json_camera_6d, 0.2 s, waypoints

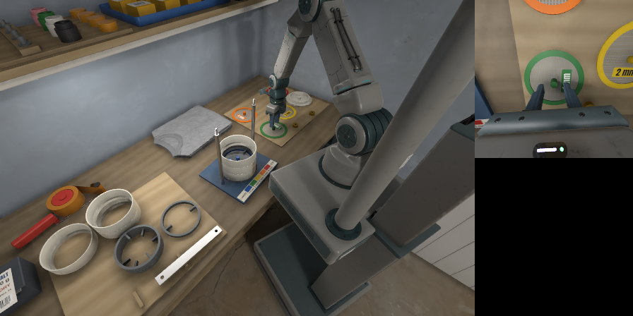R 186 -177 1103, 3 70 72, 61 -58 54, 38. Base. Camera 736, -3 -69 -73
{"arm": {"position": [0.186, -0.177, 1.103], "rotation": [-0.789, -0.422, 0.445, 0.613, -0.581, 0.536], "gripper": 0.038}, "base": [0.000, 0.000, 0.000]}

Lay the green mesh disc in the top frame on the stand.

{"arm": {"position": [0.186, -0.169, 1.113], "rotation": [-0.789, -0.423, 0.445, 0.613, -0.581, 0.536], "gripper": 0.038}, "base": [0.000, 0.000, 0.000]}
